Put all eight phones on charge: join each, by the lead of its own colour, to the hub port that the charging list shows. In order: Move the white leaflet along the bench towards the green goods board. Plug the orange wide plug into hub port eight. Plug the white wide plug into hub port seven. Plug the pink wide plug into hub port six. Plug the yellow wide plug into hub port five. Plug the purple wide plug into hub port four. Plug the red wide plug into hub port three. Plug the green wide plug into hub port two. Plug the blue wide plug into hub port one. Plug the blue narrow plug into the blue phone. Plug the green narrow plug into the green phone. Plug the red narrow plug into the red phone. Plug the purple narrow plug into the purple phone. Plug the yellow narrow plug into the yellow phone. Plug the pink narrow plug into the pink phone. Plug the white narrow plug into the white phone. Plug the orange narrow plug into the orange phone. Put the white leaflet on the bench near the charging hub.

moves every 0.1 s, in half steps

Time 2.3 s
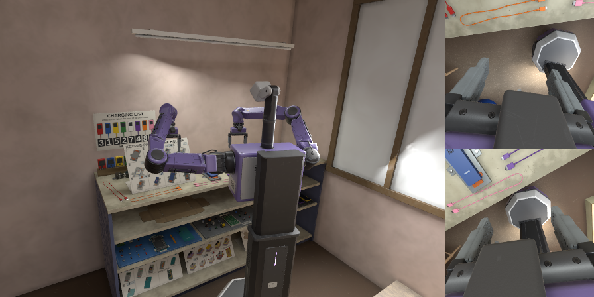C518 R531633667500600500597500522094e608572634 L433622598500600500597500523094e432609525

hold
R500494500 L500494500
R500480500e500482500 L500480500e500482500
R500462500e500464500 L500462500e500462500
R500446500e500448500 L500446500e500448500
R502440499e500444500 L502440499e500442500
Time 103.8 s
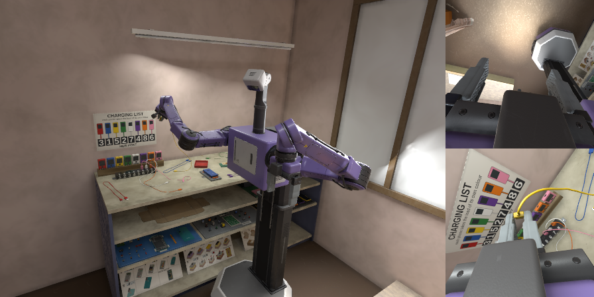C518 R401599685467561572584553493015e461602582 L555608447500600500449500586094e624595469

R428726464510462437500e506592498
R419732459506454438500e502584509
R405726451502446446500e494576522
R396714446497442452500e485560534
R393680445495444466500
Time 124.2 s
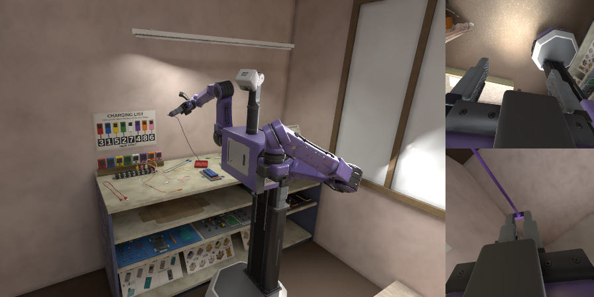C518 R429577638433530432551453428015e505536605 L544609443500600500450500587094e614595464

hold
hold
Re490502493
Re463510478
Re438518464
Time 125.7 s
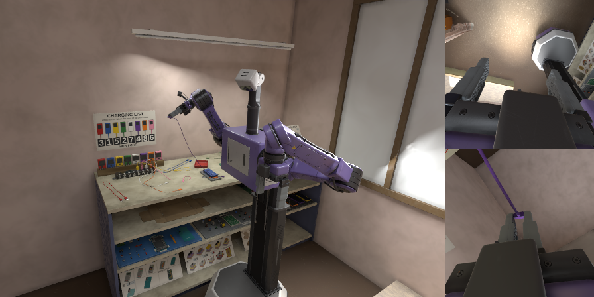C518 R427580639433539437549460423015e476550590 L544608443500600500450500587094e614595464

R451586535578498474500e437580453
R451594537582492473500e449576456
R453594538579486472500e458574461
R456594538575480473500e456582465
R459592539571476471500e454592469
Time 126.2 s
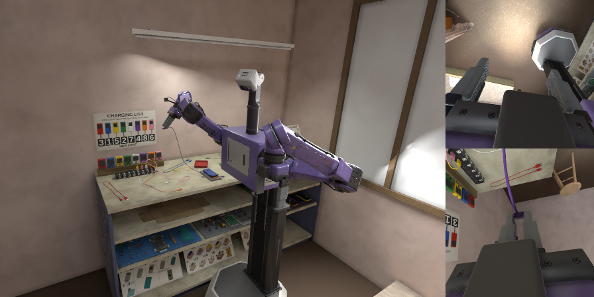C518 R416601647450582472551502414015e465566582 L544609443500600500450500587094e614595464

R458590537570472470500e454604472
R458590537567468469500e460604477
R458588537564464469500e467606480
R458586537561460468500e474604485
R455584537560458470500
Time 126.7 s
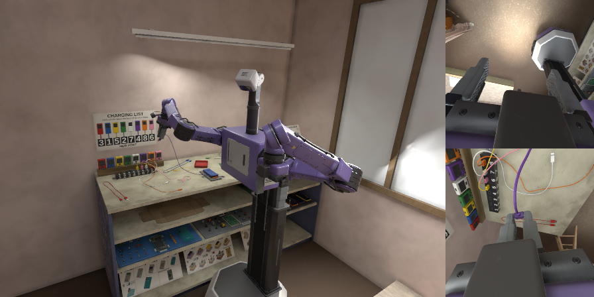C518 R407621655474596508574525438015e456588577 L544609443500600500450500587094e614595464

R449584536557456469500
R444584532554454472500
R439582529551452471500
R434582525548448474500e496588505
R426580521543446475500e494586515
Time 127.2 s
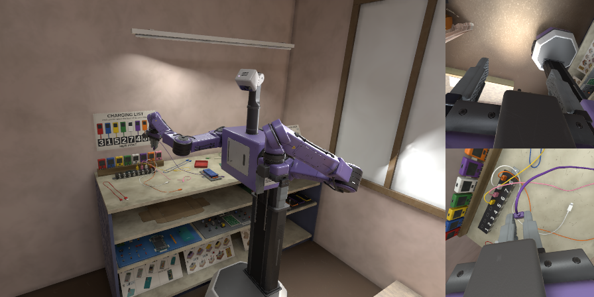C518 R395639662487591539595523478015e453608577 L544609443500600500450500587094e614595464

R420580518539444478500
R414580512533444480500
R409580506531444484500
R404580500526444488500
R405578497523444490500
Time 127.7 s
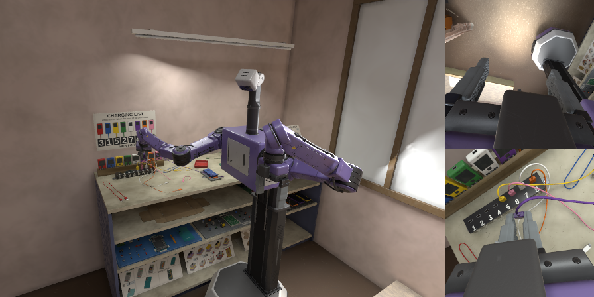C518 R376656664481581555597507523015e452623582 L544608443500600500450500587094e614595464

R409572496518448494500e488542534
R420564500512456496500e488538537
R431556512509468498500e484530542
R447550525506480501500
R461546537
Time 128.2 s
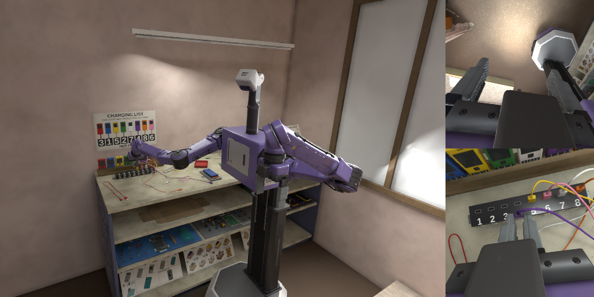C518 R360669665469577556587500550015e448630591 L544609443500600500450500587094e614595464

R472538539
R480530533
R485520524498500501500
hold
hold
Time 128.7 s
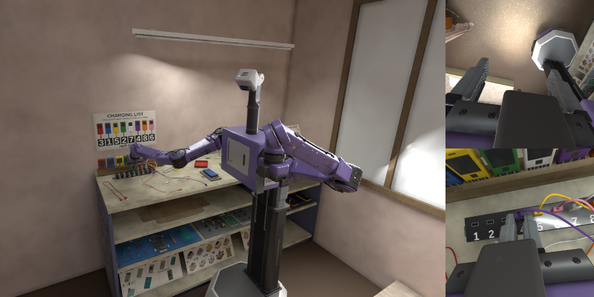C518 R355677672467577555585500552015e445632599 L544608443500600500450500587094e614595464

hold
hold
R500504500
R498510501
R500514503
R501514502
